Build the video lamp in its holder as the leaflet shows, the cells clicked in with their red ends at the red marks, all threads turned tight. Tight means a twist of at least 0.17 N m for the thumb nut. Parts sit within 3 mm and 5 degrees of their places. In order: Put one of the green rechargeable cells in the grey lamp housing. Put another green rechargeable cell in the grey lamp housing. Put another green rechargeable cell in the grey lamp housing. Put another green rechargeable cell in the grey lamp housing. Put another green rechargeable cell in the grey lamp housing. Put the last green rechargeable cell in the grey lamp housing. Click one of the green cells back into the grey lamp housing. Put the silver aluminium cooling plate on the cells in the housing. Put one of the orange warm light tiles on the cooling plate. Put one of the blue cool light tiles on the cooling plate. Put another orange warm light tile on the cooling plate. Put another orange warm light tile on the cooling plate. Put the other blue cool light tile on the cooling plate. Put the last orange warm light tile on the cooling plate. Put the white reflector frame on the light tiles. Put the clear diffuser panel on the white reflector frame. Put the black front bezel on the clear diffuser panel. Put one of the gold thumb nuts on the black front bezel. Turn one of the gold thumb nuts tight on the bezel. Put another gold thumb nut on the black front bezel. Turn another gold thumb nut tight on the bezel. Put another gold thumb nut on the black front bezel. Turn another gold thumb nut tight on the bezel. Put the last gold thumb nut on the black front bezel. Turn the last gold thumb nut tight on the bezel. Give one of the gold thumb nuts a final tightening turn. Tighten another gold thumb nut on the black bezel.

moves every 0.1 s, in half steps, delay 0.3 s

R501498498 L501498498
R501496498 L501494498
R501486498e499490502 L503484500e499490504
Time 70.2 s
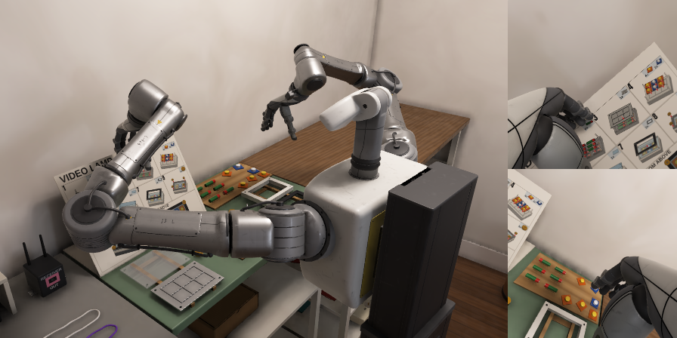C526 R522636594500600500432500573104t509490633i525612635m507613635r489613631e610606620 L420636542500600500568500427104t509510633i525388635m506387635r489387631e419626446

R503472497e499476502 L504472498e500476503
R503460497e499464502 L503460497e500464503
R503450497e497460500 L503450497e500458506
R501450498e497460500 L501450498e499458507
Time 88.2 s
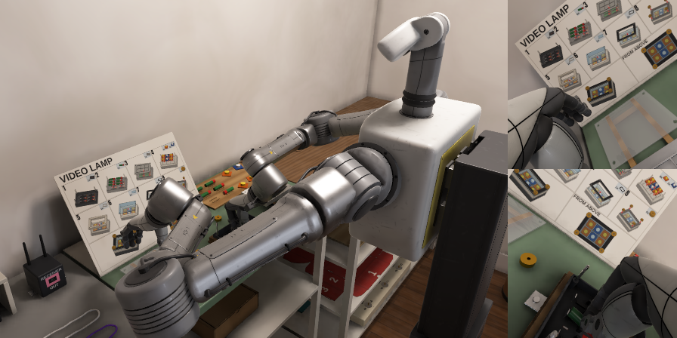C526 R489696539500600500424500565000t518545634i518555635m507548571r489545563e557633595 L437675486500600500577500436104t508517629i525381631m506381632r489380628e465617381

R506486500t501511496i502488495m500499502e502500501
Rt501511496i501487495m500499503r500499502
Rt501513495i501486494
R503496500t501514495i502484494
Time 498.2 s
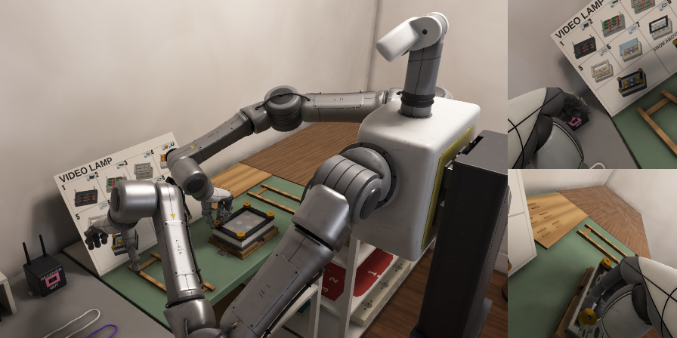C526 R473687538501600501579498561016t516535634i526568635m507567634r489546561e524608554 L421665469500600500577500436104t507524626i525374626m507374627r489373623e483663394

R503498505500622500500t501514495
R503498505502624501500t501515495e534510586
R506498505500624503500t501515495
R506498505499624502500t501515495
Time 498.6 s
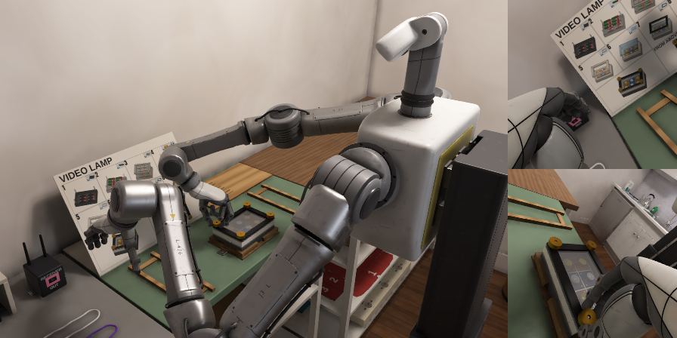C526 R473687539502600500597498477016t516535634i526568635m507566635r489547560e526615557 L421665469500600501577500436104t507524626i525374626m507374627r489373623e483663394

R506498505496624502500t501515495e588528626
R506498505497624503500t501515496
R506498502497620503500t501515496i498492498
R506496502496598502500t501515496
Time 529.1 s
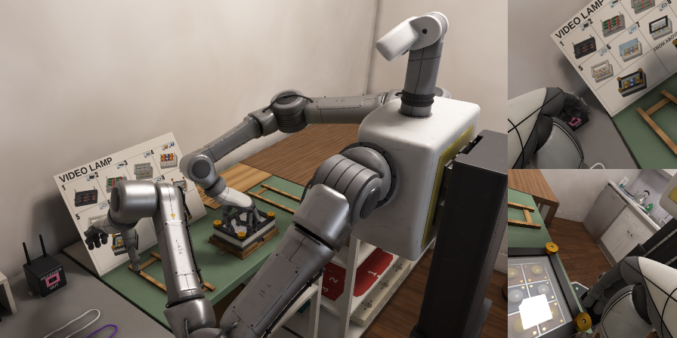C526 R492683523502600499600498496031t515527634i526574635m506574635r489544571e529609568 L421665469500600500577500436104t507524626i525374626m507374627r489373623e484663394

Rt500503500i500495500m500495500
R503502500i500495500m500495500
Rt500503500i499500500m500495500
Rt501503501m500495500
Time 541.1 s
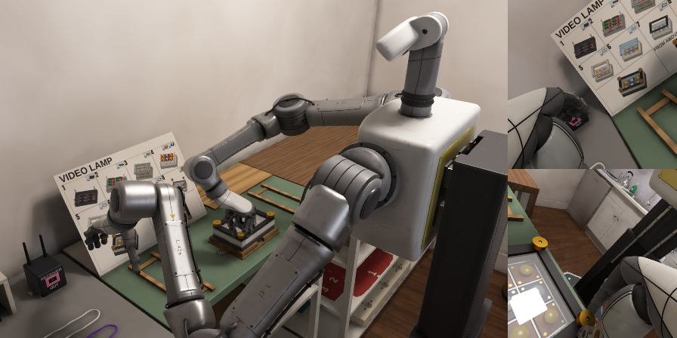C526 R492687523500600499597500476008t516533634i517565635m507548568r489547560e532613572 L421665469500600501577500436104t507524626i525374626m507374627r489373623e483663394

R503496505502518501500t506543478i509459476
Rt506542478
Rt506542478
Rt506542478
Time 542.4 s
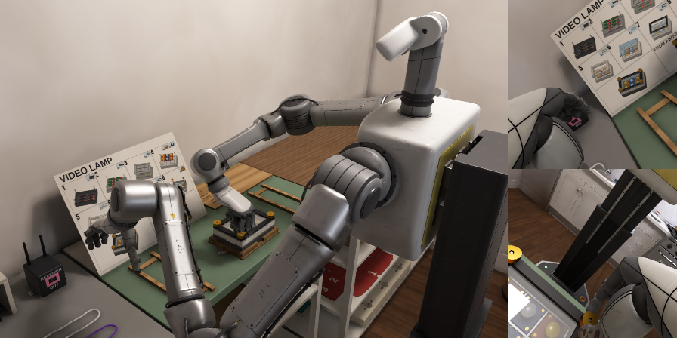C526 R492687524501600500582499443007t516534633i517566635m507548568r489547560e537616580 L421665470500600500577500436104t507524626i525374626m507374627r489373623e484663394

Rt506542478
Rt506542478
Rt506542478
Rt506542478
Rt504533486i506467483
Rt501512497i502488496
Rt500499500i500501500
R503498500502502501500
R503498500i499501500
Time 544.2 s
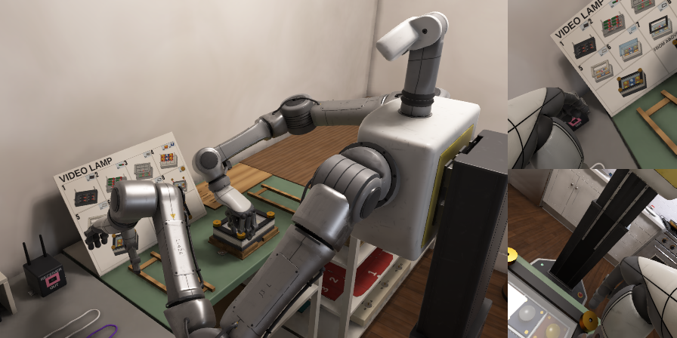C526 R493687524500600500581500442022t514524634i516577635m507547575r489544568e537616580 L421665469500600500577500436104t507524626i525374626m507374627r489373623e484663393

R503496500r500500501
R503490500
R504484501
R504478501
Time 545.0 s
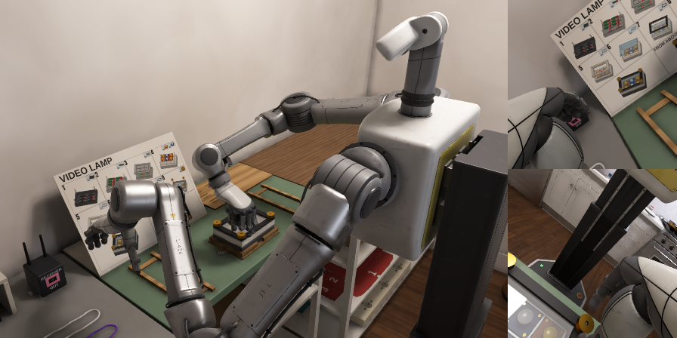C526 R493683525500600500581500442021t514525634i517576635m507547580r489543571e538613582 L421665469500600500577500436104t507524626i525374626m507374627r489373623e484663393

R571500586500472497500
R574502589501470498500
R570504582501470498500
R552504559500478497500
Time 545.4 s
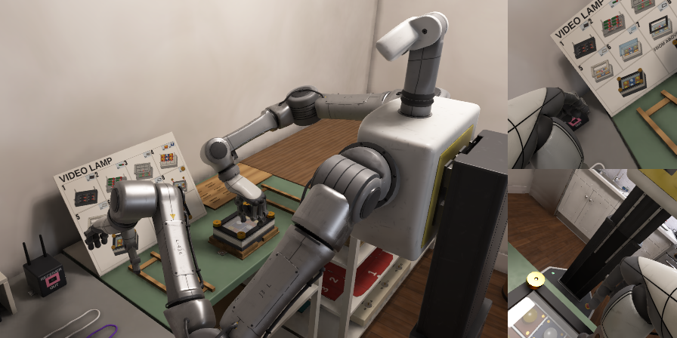C526 R504682538500600500590499456021t514525634i517576635m507547580r489543571e545610592 L421665470500600501577500436104t507524626i525374626m507374627r489373623e484663394

R531504534500488497500
R514502514501494498500
hold
hold
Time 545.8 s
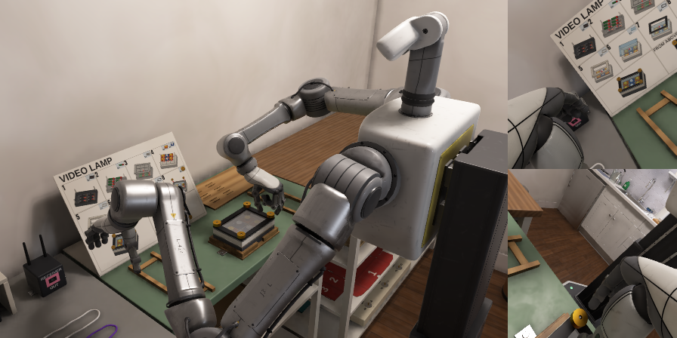C526 R514683551501600499595499470021t514525634i517576635m507547580r489543571e553608600 L422665470500600501577500436104t507524626i525374626m507374627r489373623e484663393

hold
R506506500
R506512500t500503500i499496500
R506514500t501507501i500492500
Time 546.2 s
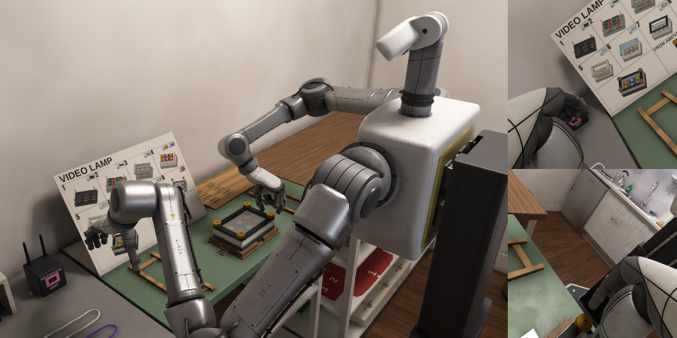C526 R514683552501600500596499471021t514525634i517576635m507547580r489543571e554608600 L421665469500600501577500436104t507524626i525374626m507374627r489373623e484663393

R503514500t501510501i500490500
R503508500t502510500i501490500
Rt500504500i500495500
Rt501516494i502484494m500500499r500500499
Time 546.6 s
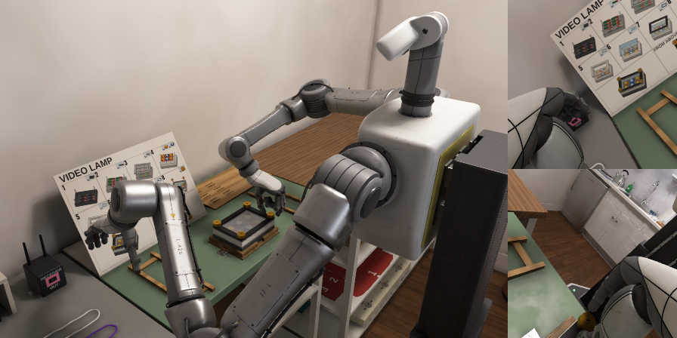C526 R515686552501600500596499471011t515531634i517569635m507547580r489543571e554610600 L421665470500600500577500436104t507524626i525374626m507374627r489373623e484663393

Rt504533485i506468484m500500496r500500497
R503500500t506544476i509458475
Rt506544476m500500497r500500497
Rt506545477i509458475m500500497r500500497
R504498501500502500500t506544477m500500497r500500497
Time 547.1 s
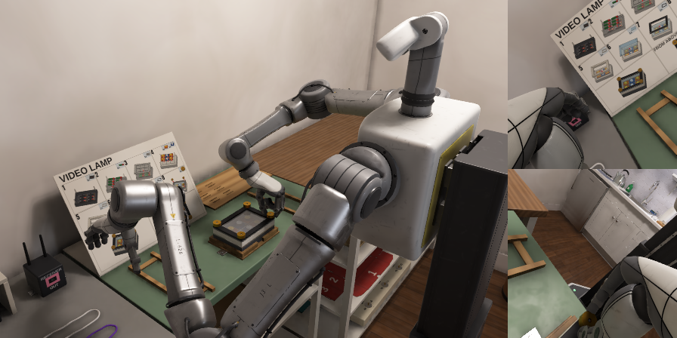C526 R515687552501600500596499471007t516534634i517566635m507548577r489543569e554610600 L421665469500600500577500436104t507524626i525374626m507374627r489373623e484663393

R506498500500516500500t505544477i509457474m500500497r500500497
R506498500500530500500t506544476m500500497r500501497
R504498501500536500500t506545476i509457475m500500497r500501497
R504498501500536500500t506545476m500500497
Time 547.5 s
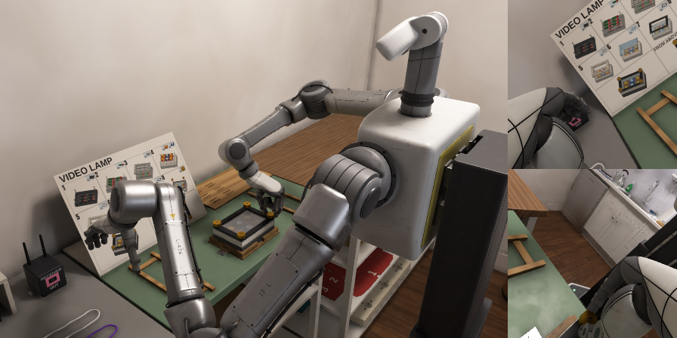C526 R515687552502600500595499469006t516534634i517567635m507548573r489543565e554610600 L421665469500600500577500436104t507524626i525374626m507374627r489373623e484663393

R504498501499524502500t506545476m500500497r500501498
Rt506545476m500501498
Rt506545476r500501499
Rt506545476r500502499
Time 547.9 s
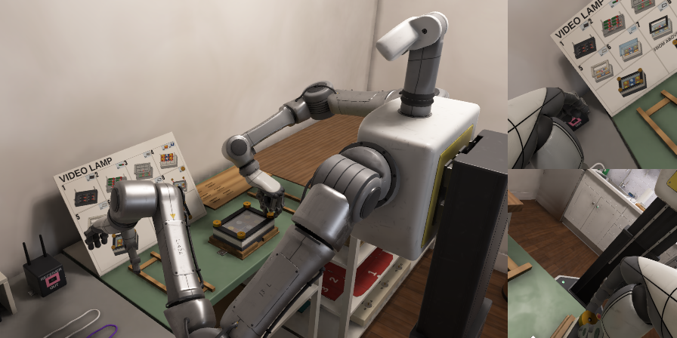C526 R515687552502600500585499448007t516534634i518566635m507548570r489544562e558612603 L421665469500600501577500436104t507524626i525374626m507374627r489373623e484663393

Rt504536484i505466483r500501499
Rt501513496i501488496r500499500
Rt500499500i500501500
hold
Ri500501500
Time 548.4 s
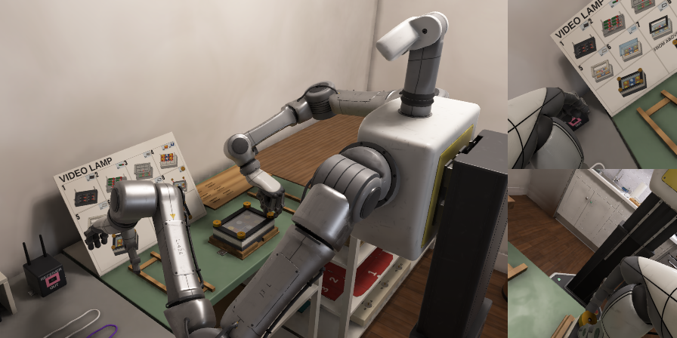C526 R515687552501600499585499447008t516533634i518566635m507549568r489546560e559612604 L421665469500600500577500436104t507524626i525374626m507374627r489373623e484663393

Rt500501500
Rt500498500i500502500
Rt499493499i499507500m500499504r500499503
Rt499491499i499511500m500499506r500499506
Rt499495500i498507500m499500506r500498507
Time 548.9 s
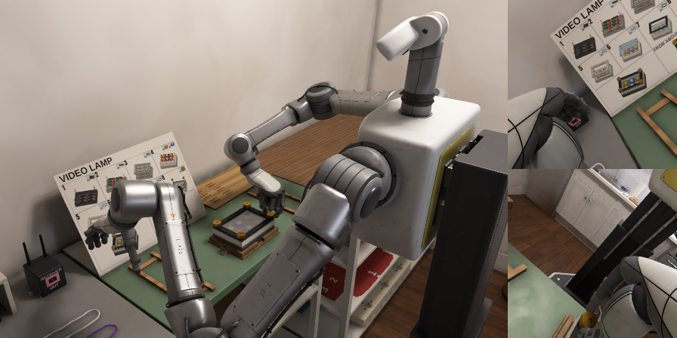C526 R515686552501600499584499446012t515531634i518569635m507549568r489545561e559612604 L421665470500600500577500436104t507524626i525374626m507374627r489373623e484663393

Rt500499500i499502500m499500506r500499506
Ri499498500m500499506r500500504
Rt500501500m500499504r500500503
Rm500500502r500500502
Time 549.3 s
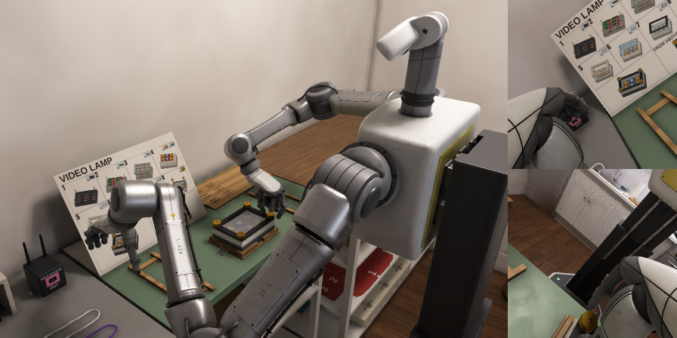C526 R515686552501600499584499446024t514523634i517578635m507548574r489543567e559612604 L421665469500600500577500436104t507524626i525374626m507374627r489373623e484663393

R503496500m500500501
R503486500t500501500
R502476501
R496476505
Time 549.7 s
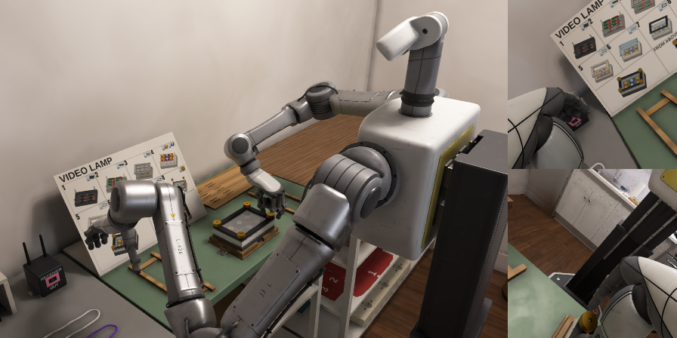C526 R515686552501600499584499446021t514524634i516577635m507547579r489543571e559612604 L421665469500600500577500436104t507524626i525374626m507374627r489373623e484663393

R487482512500498500500
R464490530500494500500
R446496546500490500500
R434500554500490500500
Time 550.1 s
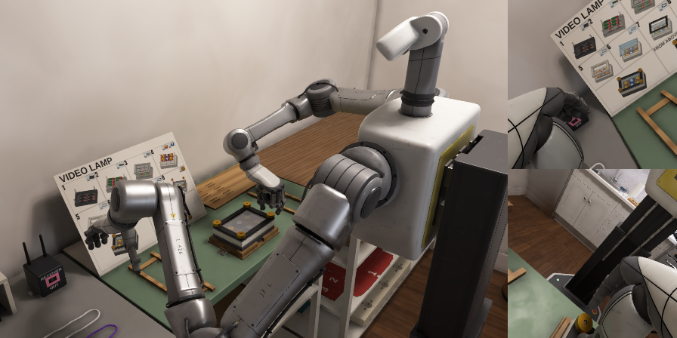C526 R513682553501600499584499446020t514525634i516577635m507547580r489543571e558610604 L421665469500600500577500436104t507524626i525374626m507374627r489373623e484663393

R435502552500490500500
R452504541500492500500
R474504525502494501500
R490502512
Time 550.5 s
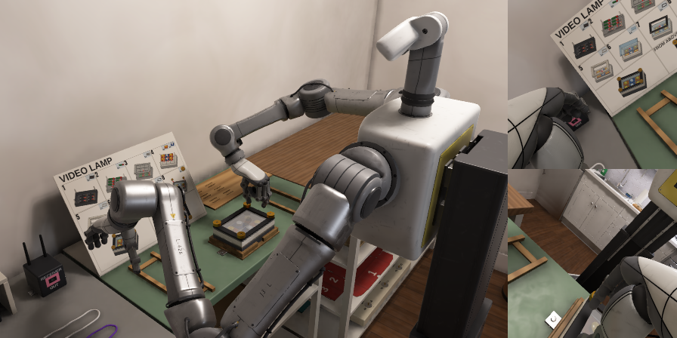C526 R500682563502600498588497452020t514525634i516577635m507547580r489543571e551609598 L421665470500600500577500436104t507524626i525374626m507374627r489373623e484663393

hold
hold
hold
R504506501t500502500i500497500
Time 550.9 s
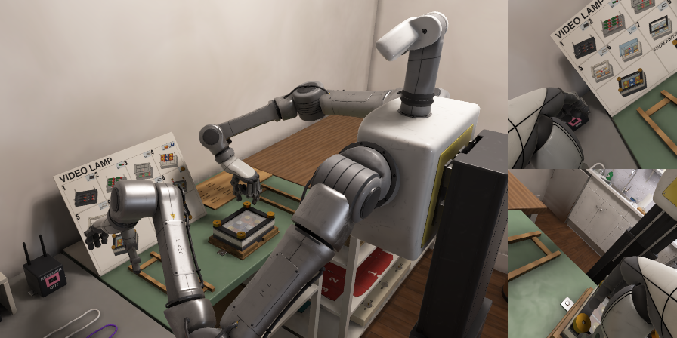C526 R496683567502600499589497455020t514525634i516577635m507547580r489543571e548610595 L421665469500600500577500436104t507524626i525374626m507374627r489373623e484663393

R507512501t501506500i500493500
R507516501t501509500i500490500
R504514501t502510500i501489500
R503508500t501508501i500495500
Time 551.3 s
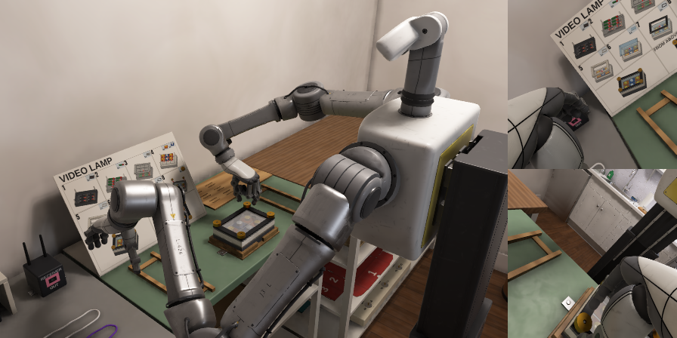C526 R496684567502600499589498455017t515527634i516574635m507547580r489543571e548610595 L421665469500600500577500436104t507524626i525374626m507374627r489373623e484663393

Rt500505499i501492498
Rt502520492i504477491m500500498r500501497
Rt504534484i507465482m500500496r500500497
R504500501t505537482i508462480r500500497
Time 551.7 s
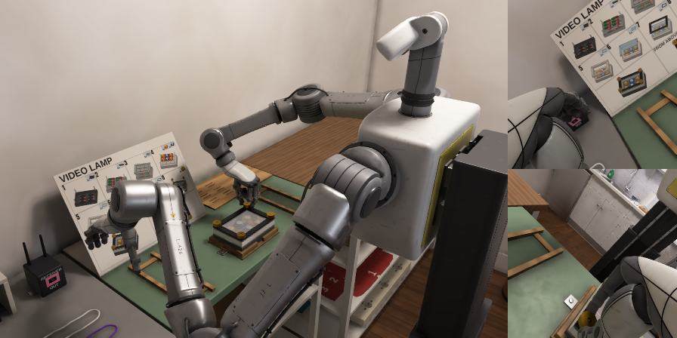C526 R496686567502600499589498455008t516533635i516568636m507547580r489543571e548611594 L421665469500600501577500436104t507524626i525374626m507374627r489373623e484663393

Rt505539481i508461479m500500497r500500497
Rt505539481m500500497r500500497
R504498501500502500500t505539481i508461479m500500497r500500497
R504498501500516500500t505539481m500500497r500501497
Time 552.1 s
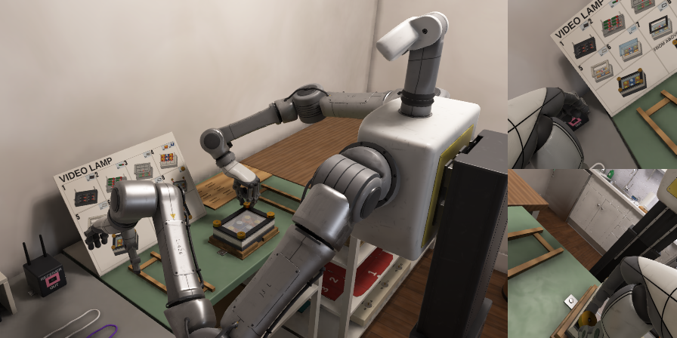C526 R496687567502600499589498455006t516534634i517566635m507547576r489544567e548611594 L421665469500600500577500436104t507524626i525374626m507374627r489373623e484663393

R504500501500530500500t505539481m500500497r500501497
R504500501500536500500t505539481m500500497r500501497
R504498501500534500500t505539481m500500497
R504498501500524500500t505539481m500501497r500501498
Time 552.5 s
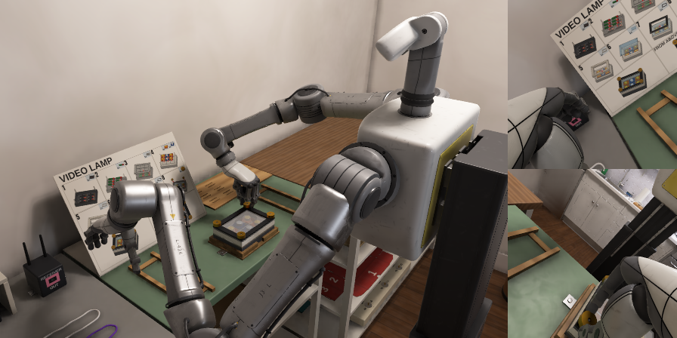C526 R496687567502600499583498445006t516534634i517566635m507547572r489544563e550612596 L421665469500600501577500436104t507524626i525374626m507374627r489373623e484663393

Rt505539481
Rt505540481r500502499
Rt505540481m500501499
Rt504531487i505469486
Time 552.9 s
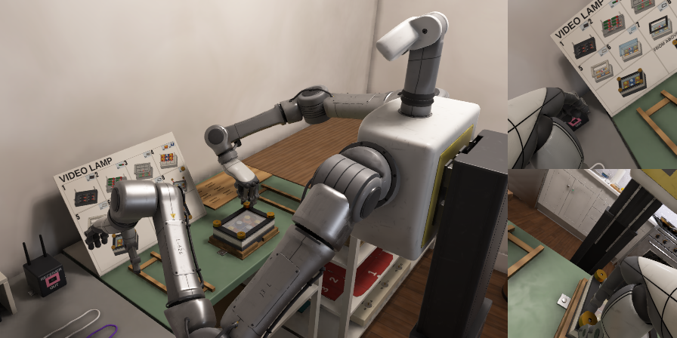C526 R496687567502600498573497432007t516534634i518566635m507548568r489545561e553614598 L421665470500600500577500436104t507524626i525374626m507374627r489373623e484663393

Rt501511497i501489497r500499500
Rt500499500i500501500m500499501
hold
Ri500501500
Rt500500499
Rt500498500i500502500
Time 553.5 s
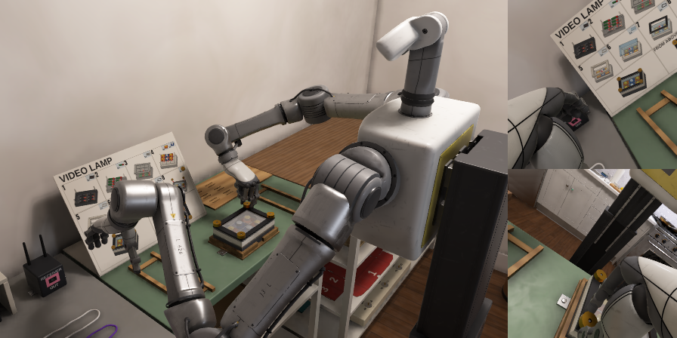C526 R497687567502600498573497432011t515531634i518568636m507548568r489546560e553614598 L421665470500600500577500436104t507524626i525374626m507374627r489373623e484663393

Rt499494500i499507500m500499503r500499503
Rt499492500i499511499m500500506r500499506
Rt498491500i499511500m500500507r500499507
Rt499491500i500510500m499500507r500499506
Rt499491500i500510500m499500505r500499505
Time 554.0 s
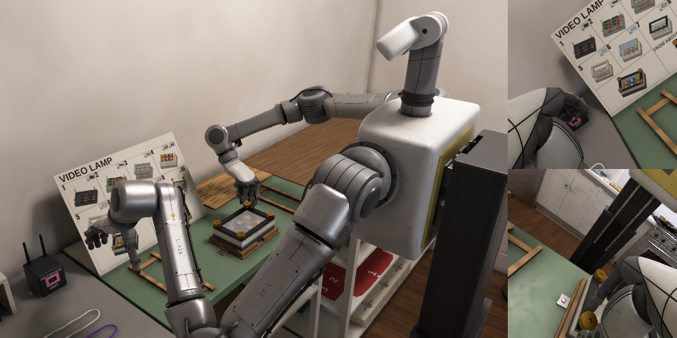C526 R497687567502600498573497432019t514525634i517575635m507547572r489545563e553614598 L421665469500600500577500436104t507524626i525374626m507374627r489373623e484663393

Rt499490500i500510500m500500504
Rt499491500i500509500m500500502
Rr500500501
hold
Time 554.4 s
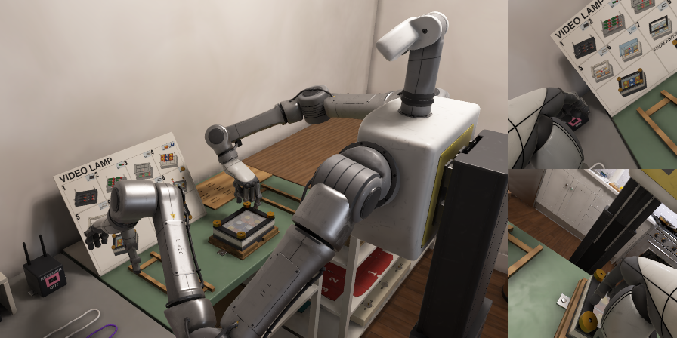C526 R497687567502600498573497432037t513514634i517588635m507547579r489544570e553614598 L421665469500600500577500436104t507524626i525374626m507374627r489373623e484663393

hold
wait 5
R503494500
R503476500
R503456500
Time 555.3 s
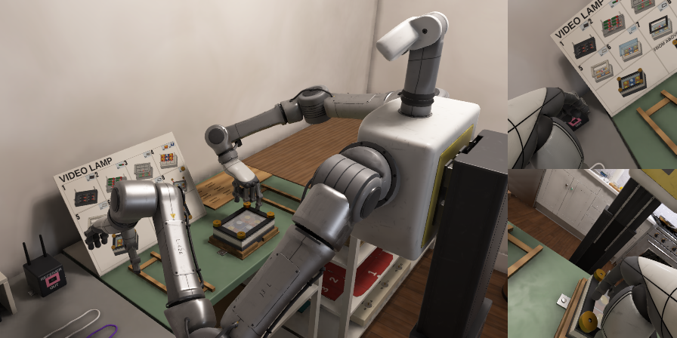C526 R497687567502600498573497432046t512508634i517594635m507547580r489544571e553614598 L421665469500600500577500436104t507524626i525374626m507374627r489373623e484663393

R504442501
R509438502500494500500
R522442511500476500500
R540452523500456500500
